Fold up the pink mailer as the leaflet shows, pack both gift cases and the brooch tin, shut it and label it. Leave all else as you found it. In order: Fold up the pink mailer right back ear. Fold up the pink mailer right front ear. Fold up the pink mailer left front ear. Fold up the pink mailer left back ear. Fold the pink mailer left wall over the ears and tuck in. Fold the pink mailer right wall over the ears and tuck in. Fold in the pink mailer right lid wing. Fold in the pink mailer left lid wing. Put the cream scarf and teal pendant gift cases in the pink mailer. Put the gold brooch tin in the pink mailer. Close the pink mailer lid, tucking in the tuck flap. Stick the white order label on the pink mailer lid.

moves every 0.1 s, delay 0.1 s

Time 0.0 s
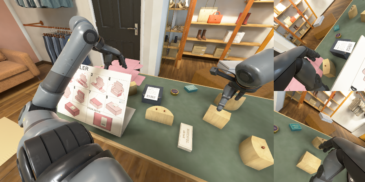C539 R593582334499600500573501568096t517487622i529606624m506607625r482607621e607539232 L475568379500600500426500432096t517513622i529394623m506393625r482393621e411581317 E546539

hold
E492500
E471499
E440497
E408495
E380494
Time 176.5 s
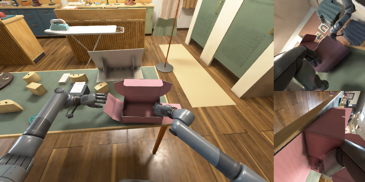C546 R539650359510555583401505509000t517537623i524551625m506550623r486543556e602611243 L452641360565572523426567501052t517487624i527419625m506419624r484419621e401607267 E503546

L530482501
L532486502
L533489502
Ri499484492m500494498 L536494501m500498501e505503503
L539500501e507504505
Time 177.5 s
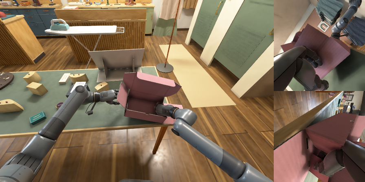C546 R541649360508554584400504507000t517535623i524553625m506546622r486543556e605609244 L480638361561575524422563500045t517487624i526429623m506423624r484419621e406610270 E503546

R495510499 L522512498500502521500i501485501m500492500
L519511499500501522500i501484501m500490501
L519511500499501523500i502483501m500487501
L517511500499501523500i502482501m500484502
L515511499499501522500i502482500m500483502
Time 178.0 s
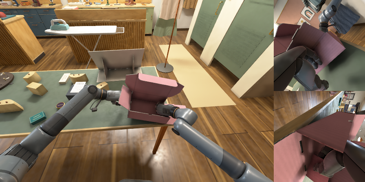C546 R542649361511554583401505509000t517532624i524552625m506544620r486543556e604609244 L482642361532591525406533500046t517487624i526424625m506427624r484420621e402603275 E503546

R489511498 L512514498499501522500i502482499m500482501r500499500
L510518498499502523500m500483500
L507524498499502524500m500486499
L506527498499501523500i500496499
R489508499496500501500 L508518499499501517500i500505501m500491499
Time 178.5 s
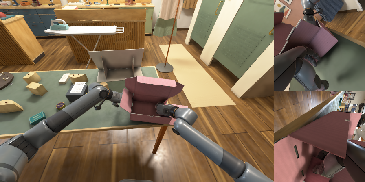C546 R542650360511555582401506510004t515527625i524552625m506543620r486543556e604610244 L478652361502597525400502500060t517488623i528407624m506415626r484419621e402600280 E503546

R490507498494499501500 L511505499i499511501
R491506498495498502500 Li499510500m500493498
L510499500i499507500m500493498
hold
Li500501500m500492499
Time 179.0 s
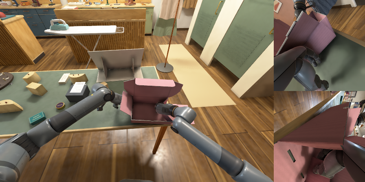C546 R542650361513559580401507511004t514527625i524552625m506543620r486543556e603609245 L478653360497597525400497501053t517488624i527419625m506418624r484419621e403600281 E503546

R491506497 L509500501
R495502499499499501500 L505499502500500502500
R498499501500500500500 L500498502500500500500
R493498502501498500500 L494498501500499501500
R486499501501497501500 L490499498m500494500
R483500500502496501500 L488499497499498502500m500496500
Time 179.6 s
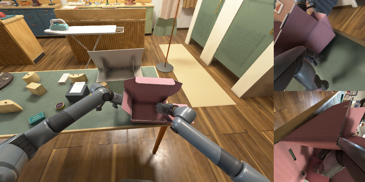C546 R541649361514558580401508511002t515530625i524552625m506544620r486543556e602611245 L476652360498597525400498500054t517488624i527419625m506415624r484419621e400599279 E503546

R482500499 L488499496499498501500m500498500
R482500499502497501500 L488499497500498501500m500499500
R482500499502496501500 L488499498500498501500m500499500
R483500499502496500500 L488499497500498501500m500499500
R483500499503497500500 L488499497500498501500m500499500
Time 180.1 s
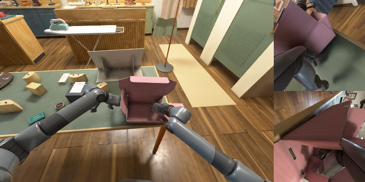C546 R534648361511556582401508508002t516530625i524551624m506545621r486543556e599613247 L469652358497597525400498497053t517488624i527419625m506417625r484419621e396598275 E503546

R482500499503497501500t504534487m500493496 L488499498500498501500
R483500499502497501500 L488499498500498500500m500498500
R488500499 L493499499
R494500499502498500500
hold
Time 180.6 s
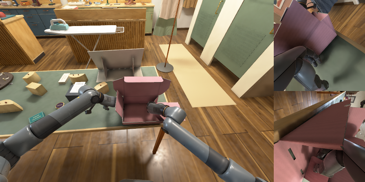C546 R528648362509554584400507506001t515530625i524551624m506545621r486543556e596614248 L463652356496597525400498494052t517488624i527419625m506419625r484419621e393596272 E503546

R497501498m500492494
hold
hold
R502501498500499501500 Lm500497499
R508501497500499502500
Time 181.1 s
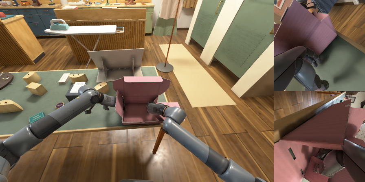C546 R528648361508554584400507505001t515530625i524551624m506545621r486543556e597614248 L463652356496597525400498494052t517488624i527419625m506419625r484419621e393596272 E503546

R511501496500500502500
R513503496 Lm500497500
R513504497t504531487i499489495m500490493
R514506497
R514508497
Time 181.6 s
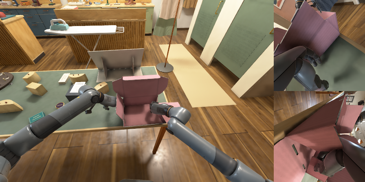C546 R534647360508555583400506506000t514533624i524548623m506546621r486543556e602610246 L464651357496597525400498494053t517488624i527419625m506417624r484419621e394596272 E503546

R514510497502500501500e505498490
R511510498i499492497m500489493e501501489 Lm500500501
Rt506531487i499490496m500494497
hold
R503510498504499501500 Lm500501500
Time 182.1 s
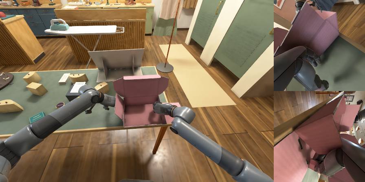C546 R538647360508556582400506506000t514533624i523546623m506546621r486543556e604609246 L464652357496597525400498494053t517488624i527419625m506417625r484419621e394597273 E503546

hold
hold
L487497496500499493500t500503500i500497500m500497500r500497500
L473493492500499485500t500508500i501492500m500490499r499491500
L467490491501499482500t500510500i501490500m500487499r499490500
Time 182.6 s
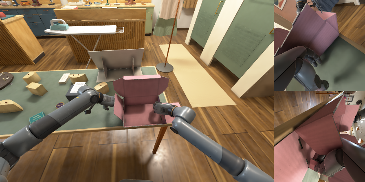C546 R538647360508557582400505506000t514533624i523546623m506546621r486543556e604608246 L460651355503597525400505493056t517489624i527417625m506417625r484417621e389595267 E503546

L468489491501499481500m500489499
L468488490501500481500
L468486489501500482500m500501500
L469485489502500482500m500503501
L471482488502500482500t500503500i500497500m500500501r500497500
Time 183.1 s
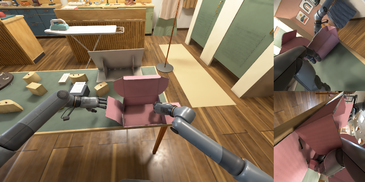C546 R538647360508557582400505506000t514533624i523546623m506546621r486543556e605608246 L443643350536589527408539492074t517498624i528409625m506406624r483408621e386596252 E503546

L481473489501499486500t500509500i501493500m500493500r499491500
L494463490500498490500t500512499i501491501m500488500r499487500
L506456491500497494500t500511498i501492500m500489500r499491500e490487483
L515455491499495498500i501495500r499494500
L525466492497492502500i500496499
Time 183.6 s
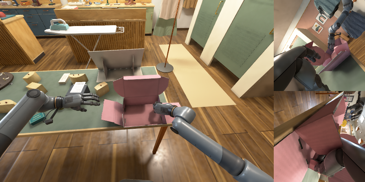C546 R538647360508556582400505506000t514533624i523546623m506546621r486543556e605608246 L438624345552580531419557490096t517511622i529397625m506394625r482396621e382592243 E503546

L533479491494488505500i500497499
L539491491493486507500
L542497491493486507500e482450505
L536499492494488506500e484444514
L528500494496490505500e491457515
